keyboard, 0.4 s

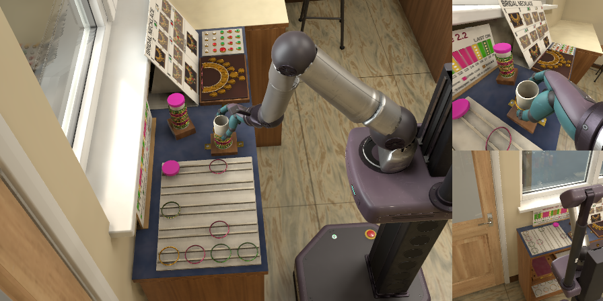R -93 1203 1048, -57 82 -8, -24 -7 97, 57, tips 15 10 125, 23 82 126, 7 83 126, -10 41 62, -22 40 56. Base. Camera 1297, -5 78 62, 100 6 0

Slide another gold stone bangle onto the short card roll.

> d1 f1 z6 thumb 0 -4 0 index 0 4 0 middle 0 4 0 ring 0 0 2 little 0 0 1
